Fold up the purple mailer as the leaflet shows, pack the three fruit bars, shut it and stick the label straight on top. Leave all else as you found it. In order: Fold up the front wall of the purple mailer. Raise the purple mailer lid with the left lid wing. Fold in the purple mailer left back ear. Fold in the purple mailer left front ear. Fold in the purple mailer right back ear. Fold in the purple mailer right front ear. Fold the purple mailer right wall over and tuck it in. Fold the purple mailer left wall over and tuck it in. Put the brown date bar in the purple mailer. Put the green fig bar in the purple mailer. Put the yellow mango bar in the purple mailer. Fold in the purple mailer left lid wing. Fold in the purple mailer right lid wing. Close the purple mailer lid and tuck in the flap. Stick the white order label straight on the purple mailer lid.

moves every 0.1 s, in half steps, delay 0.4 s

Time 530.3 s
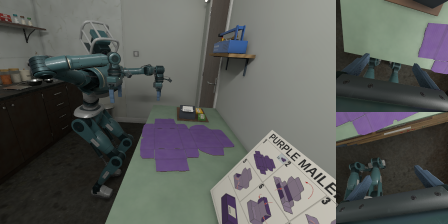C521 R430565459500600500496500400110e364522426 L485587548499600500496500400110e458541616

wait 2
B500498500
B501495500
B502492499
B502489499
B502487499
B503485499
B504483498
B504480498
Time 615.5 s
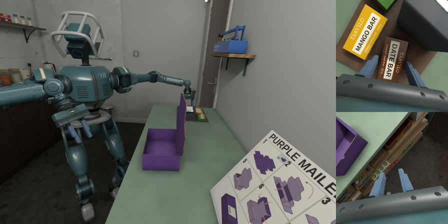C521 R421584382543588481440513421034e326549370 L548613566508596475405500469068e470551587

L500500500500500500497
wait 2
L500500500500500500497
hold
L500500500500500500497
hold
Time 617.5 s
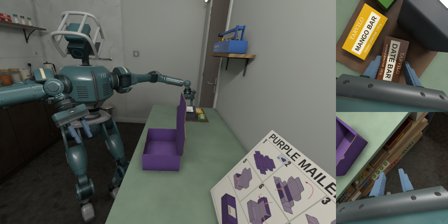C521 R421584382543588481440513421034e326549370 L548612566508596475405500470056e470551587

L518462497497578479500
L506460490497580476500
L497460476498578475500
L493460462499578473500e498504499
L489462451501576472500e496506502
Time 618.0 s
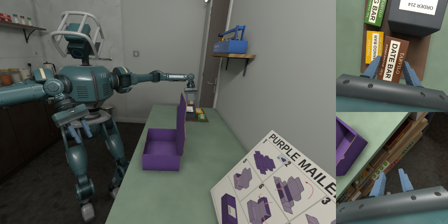C521 R421584382543588481440513421034e326549370 L554599568506595470403513521056e475549583

L484462445499576470500e492508503
L472466437499576470500
L463468426499576470500
L455470417502574470500
L452472409502574470500
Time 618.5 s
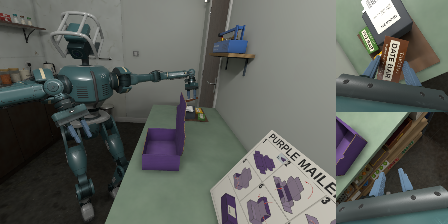C521 R421584382543588481440513421034e327549370 L553589559504593465445532577056e477550581

L447476405502574470500
L444478402502572470500e496508502
L442482398503568471500e507504495
L443484397504564474500e512504489
L443488397505560475500
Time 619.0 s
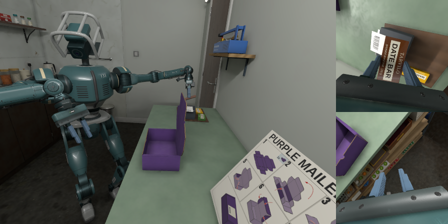C521 R421584382543588481440513421034e327549370 L543581538504593463516536592056e473551584

L442488398505560475500
L442492398505558475500
L443492397505558475500
L445496395507556477500
L445496395508556478500
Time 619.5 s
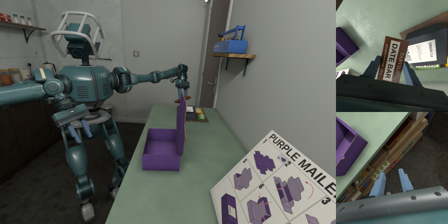C521 R421584382543588481440513421034e327549370 L528577511505593464572522566056e475551583

L448498395510556479500
L449502396511554478500
L450504395511554478500
L452504393511554478500e547474401
L453506392513556479500e541470393
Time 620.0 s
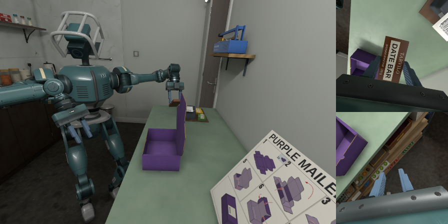C521 R421584382543588481440513421034e327549370 L513576484507594467598500521056e486547572

L455508393513556479500e532470385
L459514391515556479500
L464516391517558480500
L471520389520560480500
L478522387522562480500
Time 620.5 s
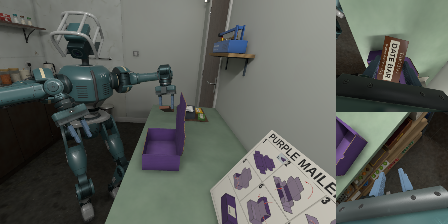C521 R421584382543588481440513421034e327549370 L500577456510596473594482470056e499541547

L485528388525564480500
L491532390527568481500
L507534396530570481500
L524536407533568483500
L530552428527554486500
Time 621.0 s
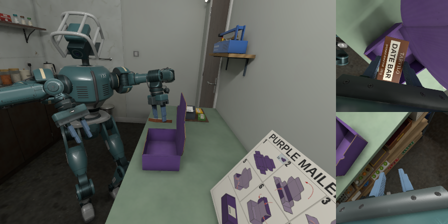C521 R421584382543588481440513421034e327549370 L493583427516598484560478423056e501536512

L526570451519538490500
L518582476511520493500
L511584493
L504576501
L503560503
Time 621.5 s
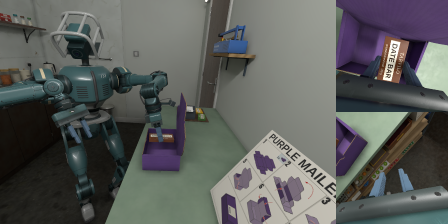C521 R421584382543588481440513421034e327549370 L496594403524597499506497400056e490538480

L500542500
L500528500
L500514500
hold
hold
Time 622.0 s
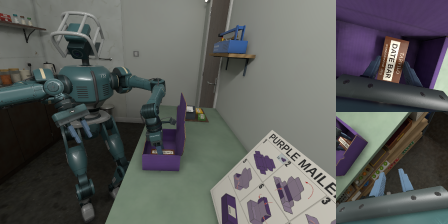C521 R421584382543588481440513421034e327549370 L497613402526597501501500400056e487548475

hold
L500498500500500500512
hold
hold
hold
L500490500
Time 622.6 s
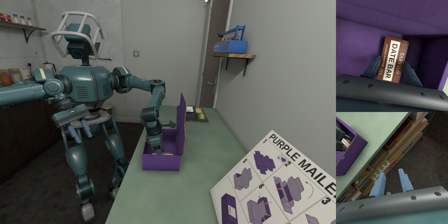C521 R421584382543588481440513421034e327549370 L497616402526597500501500400056e487550475

L500472500
L500444500
L500418500
L498406514
L496410539
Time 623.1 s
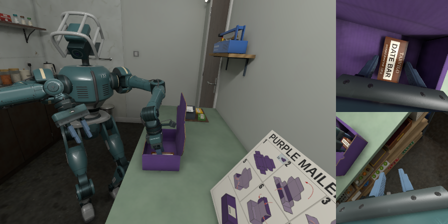C521 R421584382543588481440513421034e327549370 L497614402526597500501500400068e487549475

L495424567500500497500
L497438590
L501448601500496500500e539462593
L506450605499492502500e533468597
L507454606499490502500
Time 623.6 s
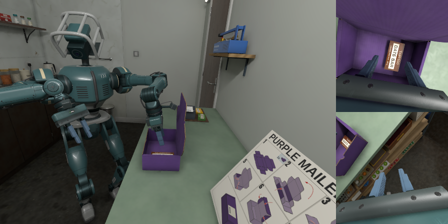C521 R421584382543588481440513421034e327549370 L497593407526596500501500400068e489539480

L509458607499488502500
L516464608499484502500
L522472610497482503500
L530480610497478503500
L536484609496474505500
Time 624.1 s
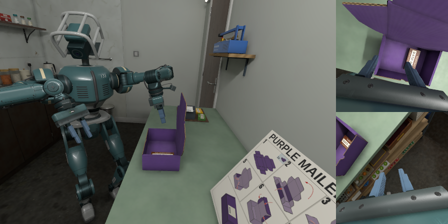C521 R421584382543588481440513421034e326549370 L498579433527596500506498400068e499531503

L543490607495472506500
L548496604495470506500
L553502601495466506500
L559508597495464506500
L564514594495464506500
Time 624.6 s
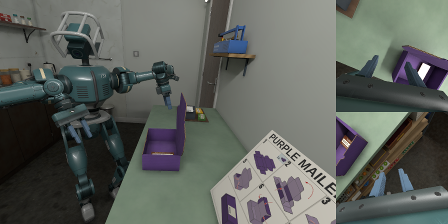C521 R421584382543588481440513421034e326549370 L505573461525597501524495403068e501532531

L570520591495464506500
L574524586494462508500
L576526580494462508500
L580528576495460506500
L582532573496460507500
